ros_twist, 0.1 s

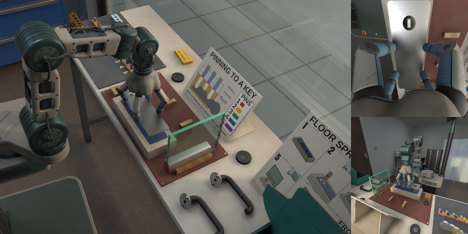R 493 -84 107, 0 0 -100, 78 -62 0, 91, tips 0 -56 157, 54 0 157, 0 55 157, -55 0 157. Base. Camera 192 -873 984, 32 59 -74, 91 -41 7

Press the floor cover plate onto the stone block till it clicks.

twist: {linear: {x: 0.003, y: 0.003, z: -0.048}, angular: {x: 0.00, y: 0.00, z: 0.00}}
gripper: {position: 0.077}
thumb: {thumb_x: 0.000, thumb_y: 0.015, thumb_z: -0.005}
index: {index_x: -0.010, index_y: 0.000, index_z: -0.005}
middle: {middle_x: 0.000, middle_y: -0.015, middle_z: -0.005}
ring: {ring_x: 0.015, ring_y: 0.000, ring_z: -0.005}
cmd_vel: {linear: {x: 0.000, y: 0.000}, angular: {z: 0.00}}
